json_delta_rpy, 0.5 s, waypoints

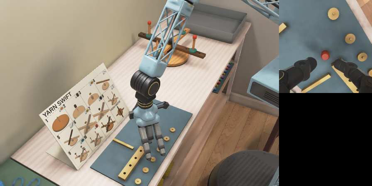R 413 551 66, 0 0 -100, -91 41 0, 33, tips 0 -29 176, 30 122 159, 0 27 178, -30 125 157. Base. Camera -171 1125 1006, 55 -52 -65, -69 -73 -1

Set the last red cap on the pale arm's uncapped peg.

{"arm": {"position": {"x": 0.3, "y": -0.1, "z": -36.5}, "grip": 0.12, "thumb": {"thumb_x": 0.0, "thumb_y": 9.0, "thumb_z": 0.0}, "index": {"index_x": 0.0, "index_y": 2.0, "index_z": -2.0}, "middle": {"middle_x": 0.0, "middle_y": -6.0, "middle_z": -1.0}, "ring": {"ring_x": 0.0, "ring_y": -0.6, "ring_z": 0.6}}}
